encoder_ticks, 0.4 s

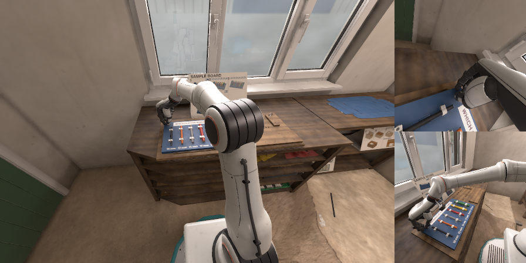R joints -15 24 83 12 50 -55, 701 257 59, -2 0 -100, 73 69 -1, 0, tips 21 59 175, 30 84 178, 5 76 175, -14 57 94, -31 56 84. Torso joints 284. Base. Head -7 42. Camera 25 147 578, 74 -9 -67, -12 -99 0
1878,2316,2995,2181,2621,1420,0,21,59,175,30,84,178,5,76,175,-14,57,94,-31,56,84,284,0,0,2048,1969,2526

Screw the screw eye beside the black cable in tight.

1826,2281,3045,1963,2514,1866,0,25,71,171,30,85,178,6,69,172,-14,57,94,-30,56,84,284,0,0,2048,1969,2525
